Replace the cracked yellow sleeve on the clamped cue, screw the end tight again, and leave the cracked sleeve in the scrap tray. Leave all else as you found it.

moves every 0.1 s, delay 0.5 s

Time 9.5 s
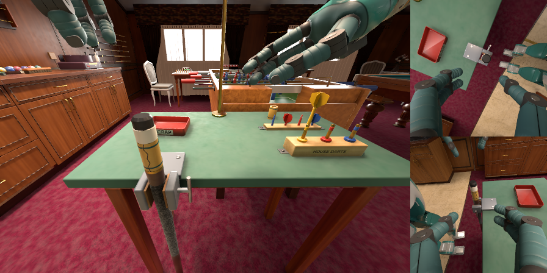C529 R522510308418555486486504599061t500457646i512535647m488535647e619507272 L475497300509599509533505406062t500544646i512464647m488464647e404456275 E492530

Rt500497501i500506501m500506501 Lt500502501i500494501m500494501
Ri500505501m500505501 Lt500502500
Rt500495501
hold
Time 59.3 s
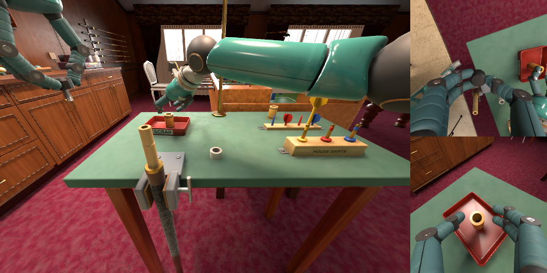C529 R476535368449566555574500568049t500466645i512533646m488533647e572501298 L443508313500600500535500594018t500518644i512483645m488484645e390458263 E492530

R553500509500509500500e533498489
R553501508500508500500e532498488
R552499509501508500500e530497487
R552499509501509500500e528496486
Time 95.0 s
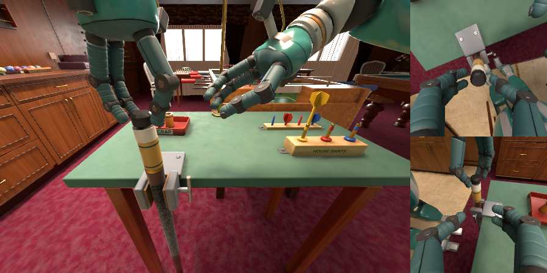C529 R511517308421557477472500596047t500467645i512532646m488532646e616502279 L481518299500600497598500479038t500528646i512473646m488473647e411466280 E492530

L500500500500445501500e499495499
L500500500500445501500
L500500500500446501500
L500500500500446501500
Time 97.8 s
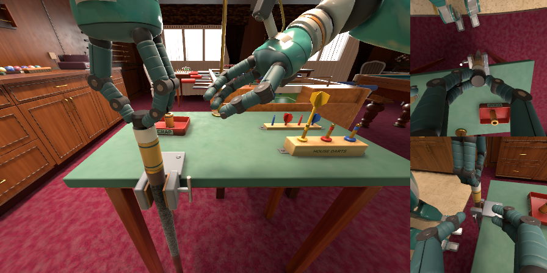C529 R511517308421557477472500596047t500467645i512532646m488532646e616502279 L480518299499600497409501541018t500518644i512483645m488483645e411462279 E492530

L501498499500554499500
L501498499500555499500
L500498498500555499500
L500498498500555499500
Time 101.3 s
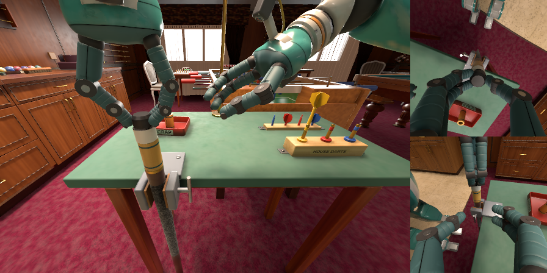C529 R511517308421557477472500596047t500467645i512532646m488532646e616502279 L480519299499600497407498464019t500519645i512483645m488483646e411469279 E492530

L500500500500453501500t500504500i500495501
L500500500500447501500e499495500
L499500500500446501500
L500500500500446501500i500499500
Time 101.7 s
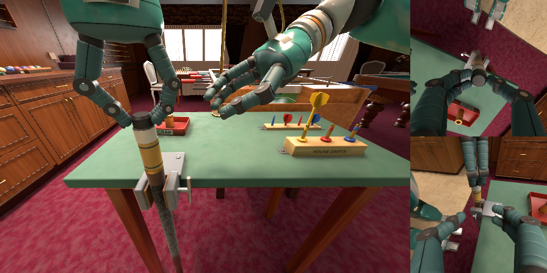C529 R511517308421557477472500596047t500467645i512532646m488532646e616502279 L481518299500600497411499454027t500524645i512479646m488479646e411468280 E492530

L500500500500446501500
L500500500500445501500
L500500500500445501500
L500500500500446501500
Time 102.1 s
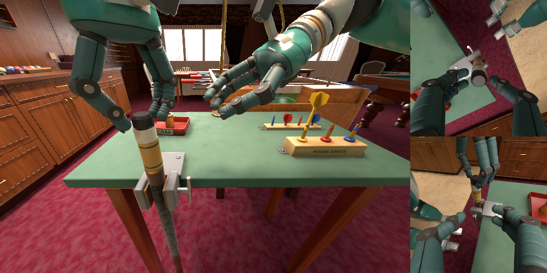C530 R509514307421557478473500596047t500467645i512532646m488532646e613499277 L478516298500600497462497408037t500528645i512474647m488474647e409464278 E492530

L500500500500446501500
L500500500500445501500
L500499500500445501500
L500499500500446501500e500495500
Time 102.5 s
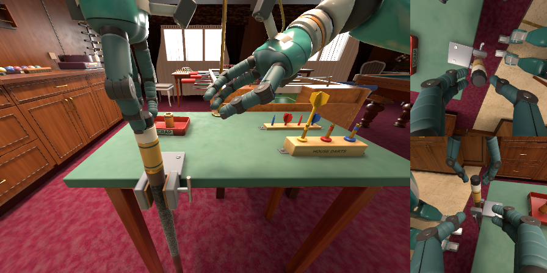C529 R511517308421557477472500596047t500467645i512532646m488532646e616502279 L480518299500600497542498409038t500528645i512473647m488474647e411467280 E492530

L500500500500446501500
L500500500500446502500
L500500500500446501500
L500500500500446501500
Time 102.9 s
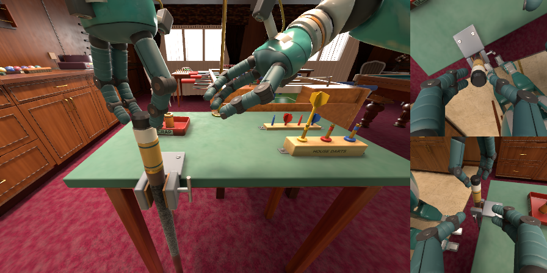C529 R511517308421557477472500596047t500467645i512532646m488532646e616502279 L480518299500600497595499469038t500528645i512473647m488474647e411467280 E492530

L500500500500445501500
L500500500500445501500
L500500500500446501500
L500500500500446501500e500495500
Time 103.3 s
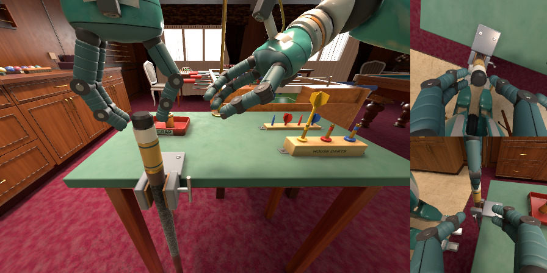C529 R511517308421557477472500596047t500467645i512532646m488532646e616502279 L480518299499600497587502548038t500528645i512473647m488474647e411465280 E492530

L500500500500445501500
L500500500500445501500
L500500500500446501500
L500500500500446501500
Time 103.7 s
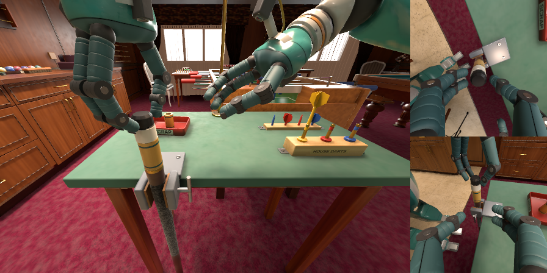C529 R511517308421557477472500596047t500467645i512532646m488532646e616502279 L480518299500600497514503599038t500528645i512473647m488474647e410465279 E492530

L500499500500446501500
L500499500500446501500
L500500500500449501500
L500501500500468501500
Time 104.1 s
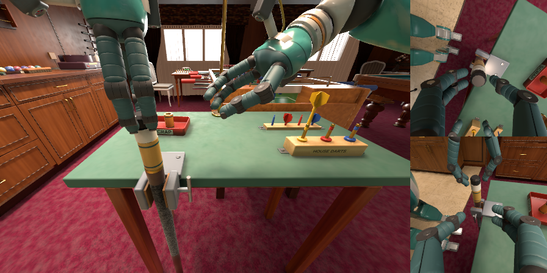C529 R511517308421557477472500596047t500467645i512532646m488532646e616502279 L481518299500600498445502583038t500528645i512473647m488474647e410463279 E492530

L500500500500489500500
L500500500500498500500
hold
hold
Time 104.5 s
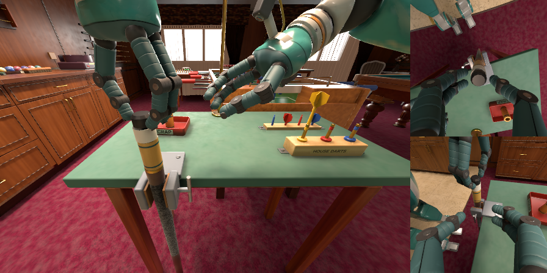C529 R511517308421557477472500596047t500467645i512532646m488532646e616502279 L481518299500600498401500517038t500528645i512473647m488474647e410462279 E492530

L500500500500501500500t500496500i500504500m500504500
Lt500488500i500512500m500512500
L500500500500502500500m500512500
L500500500500504500500t500494500i500504500m500504500
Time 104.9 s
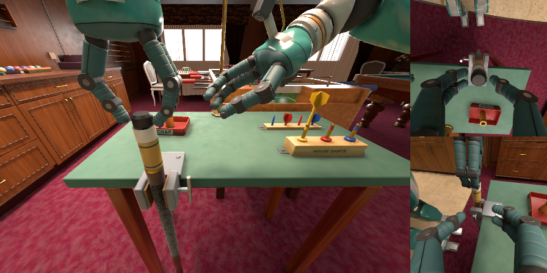C529 R511517308421557477472500596047t500467645i512532646m488532646e616502279 L480518299499600498400499498038t500528645i512473647m488474647e411462280 E492530

L501500500500512499500t500493497i500504498m500504498
L501500500500523499500t500481491i500513494m500513494
L500500500500537499500t500470483i500523489m500522489
L501499500500548499500t500469482m500523489e501498500
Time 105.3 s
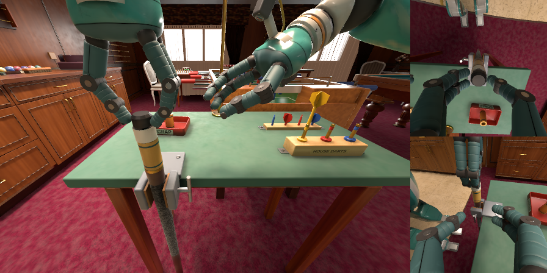C529 R511517308421557477472500596047t500467645i512532646m488532646e616502279 L480518299499600498400499500023t500521646i512481647m488481647e411462280 E492530

L501499500500553499500t500468482i500524489m500524489
L501499500500554499500t500469483i500524490
L501499499500554499500
L501498499500554499500
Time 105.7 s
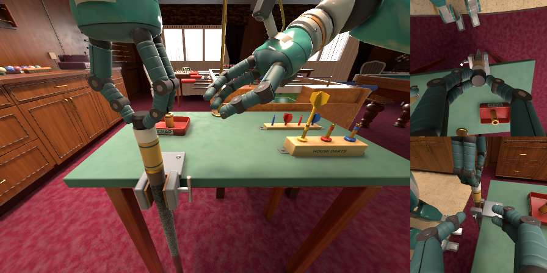C529 R511517308421557477472500596047t500467645i512532646m488532646e616502279 L480518299500600498406501533019t500519645i512483645m488483646e410463279 E492530

L501498499500554499500
L501499499500554499500
L500499499500554499500
L500498499500554499500
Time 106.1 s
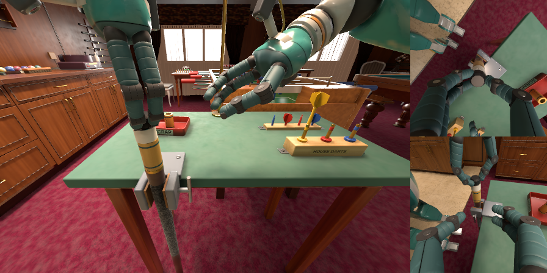C529 R511517308421557477472500596047t500467645i512532646m488532646e616502279 L480519299500600497459502591018t500518644i512484645m488484646e410464279 E492530

L500498499500555499500
L500498499500555499500
L499498499500554499500
L499498500500554499500
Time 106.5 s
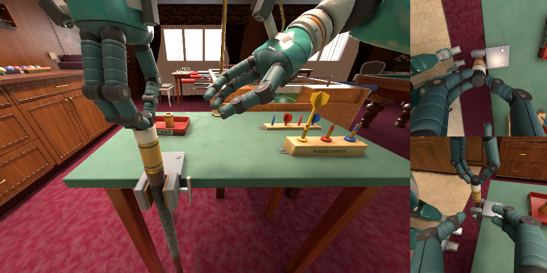C530 R511517308421557477472500596047t500467645i512532646m488532646e616502279 L481519299500600497538503593018t500518644i512484646m488484646e411465279 E492530

L499498500500554499500
L499498500500554499500
L499498500500554498500
L499498500500554498500
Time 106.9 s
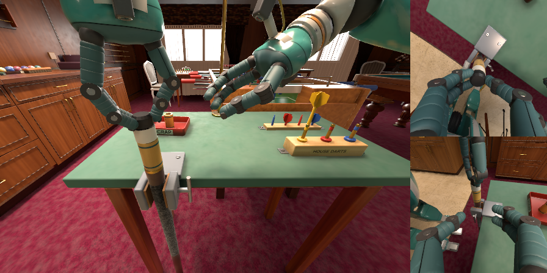C530 R509514307421557478473500596047t500467645i512532646m488532646e613499277 L479516298499600497594502535018t500518644i512484646m488484646e409463278 E492530

L499498501500554499500
L499498501500554499500
L499498501500553499500e499497500
L500498501500553499500
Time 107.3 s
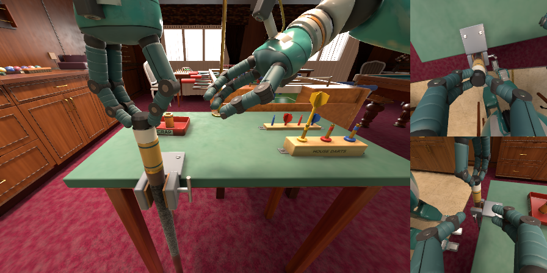C530 R509514307421557478473500596047t500467645i512532646m488532646e613499277 L479516298500600497585499447018t500518644i512484646m488484646e409464278 E492530

L500498501499554499500
L500498501499554499500
L500498501499554499500
L500498501500554499500
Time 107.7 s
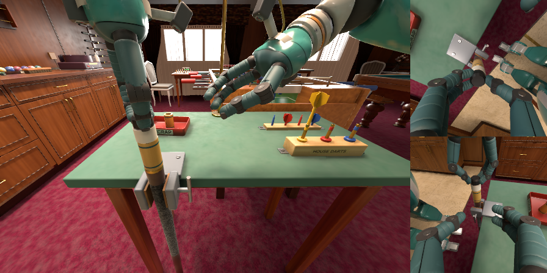C530 R509514307421557478473500596047t500467645i512532646m488532646e614499277 L478516298499600498520498402018t500518644i512484645m488484646e409464278 E492530

L501498501500554499500
L501498501500550499500
L501498501499532500500
hold
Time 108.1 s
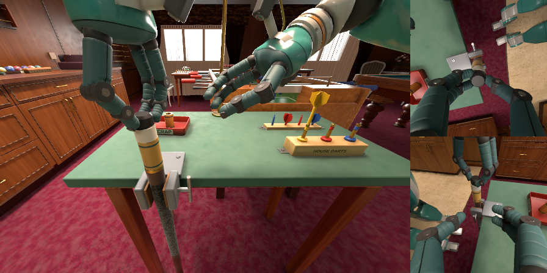C529 R511517308421557477472500596047t500467645i512532646m488532646e616502279 L480519299499600498442498418018t500518644i512484646m488484646e411468280 E492530

L501498501500502500500
hold
hold
Lt500476489i500518493m500518493
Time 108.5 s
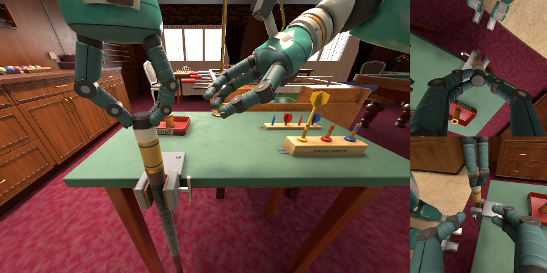C529 R511517308421557477472500596047t500467645i512532646m488532646e616502279 L480519299500600497407499463018t500518644i512484646m488484646e411468280 E492530

L501499500500498501500t500491497i500506498m500506498
Lt500501500i500499500m500499500
L501499500500497500500t500502500i500498500m500498500
L501499500500491500500t500502499i500497500m500497500
L500500500500482500500t500503499i500496500m500496500
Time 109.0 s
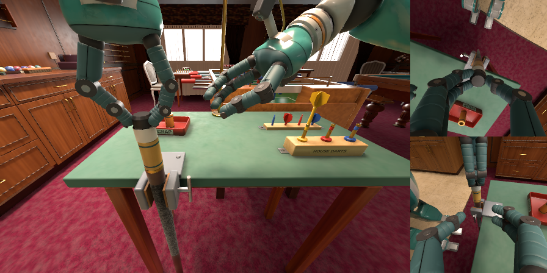C529 R511517308421557477472500596047t500467645i512532646m488532646e616502279 L480519299500600497407499465018t500519645i512484646m488484646e411468280 E492530

L500500500500467501500t500506500i500492500m500492500
L500500500500455501500t500507501
L500500500500449501500t500504501i500495501m500495501
L500500500500448501500i500497501m500497501
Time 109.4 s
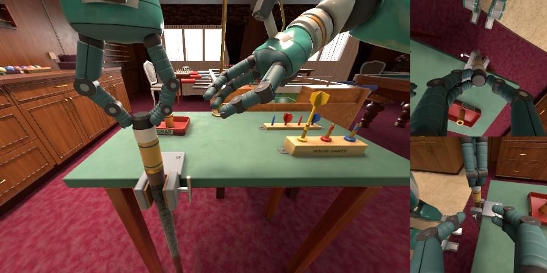C529 R511517308421557477472500596047t500467645i512532646m488532646e616502279 L481518299500600497409499458024t500522645i512482646m488482646e411468280 E492530

L500500500500448501500e500495500
L500500500500448501500
L500500500500447501500
L500500500500447501500
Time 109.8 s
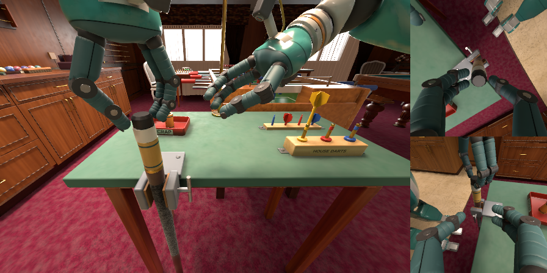C530 R509514307421557478473500596047t500467645i512532646m488532646e614499277 L479515298500600498450498413037t500529645i512475646m488475646e409465278 E492530

L500500500500448501500
L500500500500448501500
L500500500500448501500
L500500500500448501500
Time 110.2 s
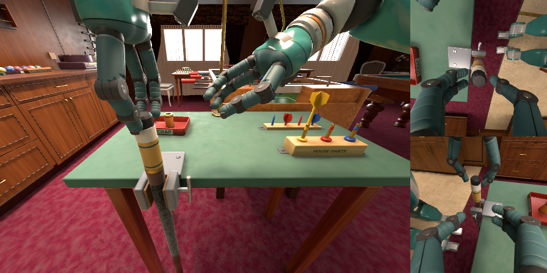C529 R511517308421557477472500596047t500467645i512532646m488532646e616502279 L481518299499600497527498404038t500528645i512473647m488473647e411467280 E492530

L500500500500447501500
L500500500500447501500
L500499500500448501500
L500499500500448501500
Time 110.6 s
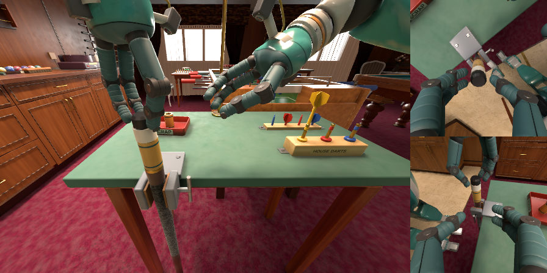C529 R511517308421557477472500596047t500467645i512532646m488532646e616502279 L481518299500600497587499451038t500528645i512473647m488473647e411467280 E492530

L500500500500448501500e500495500
L500500500500448502500
L500500500500448501500
L500501500500447501500
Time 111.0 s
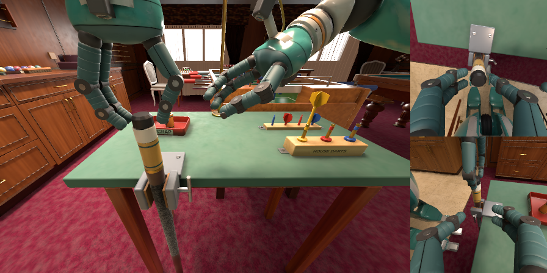C529 R511517308421557477472500596047t500467645i512532646m488532646e616502279 L481518299500600497596501528038t500528645i512473647m488473647e411466280 E492530

L500500500500447501500
L500500500500448501500
L500500500500448501500
L500500500500451501500
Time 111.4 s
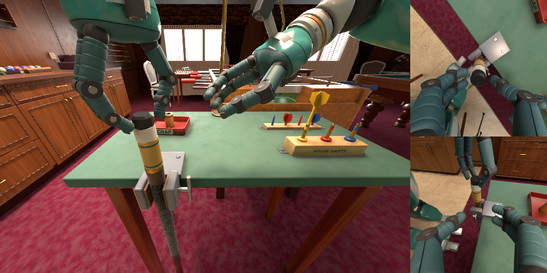C529 R511517308421557477472500596047t500467645i512532646m488532646e616502279 L481518299500600497548503588038t500528645i512473647m488473647e411465280 E492530

L500500500500469501500
hold
hold
hold
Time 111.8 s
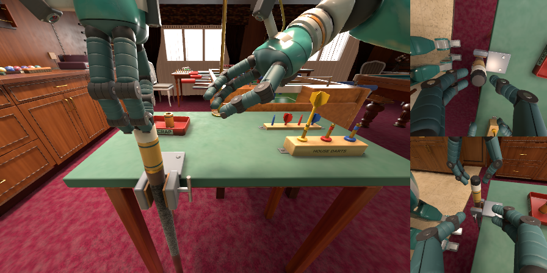C529 R511517308421557477472500596047t500467645i512532646m488532646e616502279 L481518299500600497462502592038t500528645i512473647m488473647e410465280 E492530

Lt500492500i500509500m500509500
L500499500500501500500t500488500i500512500m500513500
Lt500488500i500513500m500513500
L500500500500503500500t500496499i500504499m500504499
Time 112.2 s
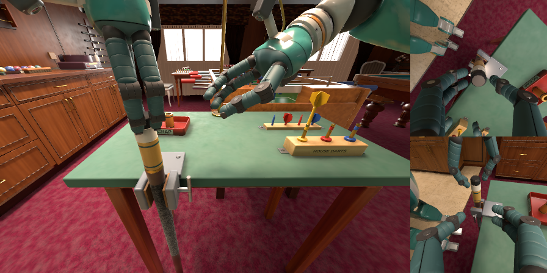C529 R511517308421557477472500596047t500467645i512532646m488532646e616502279 L481518299499600497446502584038t500528645i512473647m488473647e411464280 E492530

L500500500500512500500t500487494i500509496m500509496
L500501500500523499500t500475487i500518491m500518491
L500500500500536499500t500469483i500523489m500523489
L500499499500546499500t500470483i500523489m500523489
L500499499500549499500t500468483i500525489m500525489
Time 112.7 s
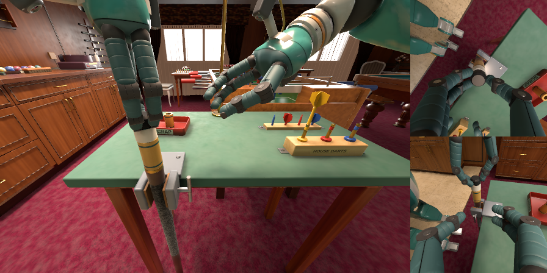C529 R511517308421557477472500596047t500467645i512532646m488532646e616502279 L480518299499600497450502587022t500521646i512482647m488483647e411464280 E492530

L500499499500550499500
L500499499500551499500e500498500
L500499499500551499500
L500499499500550499500
